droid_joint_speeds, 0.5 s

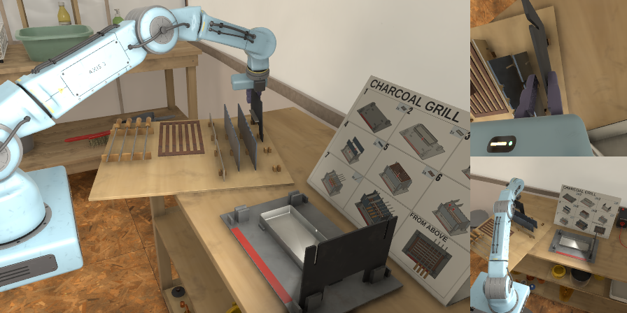R joints -19 62 -10 47 8 70 91, 762 240 119, 16 31 -94, 95 -30 7, 18. Torso joints 425. Base. Camera 209 -739 510, 39 79 -47, 90 -44 1

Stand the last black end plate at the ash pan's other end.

[0.00, 0.00, 0.00, 0.00, 0.00, 0.00, 0.00, 1.00, 0.000, 0.000, 0.000, 0.000]
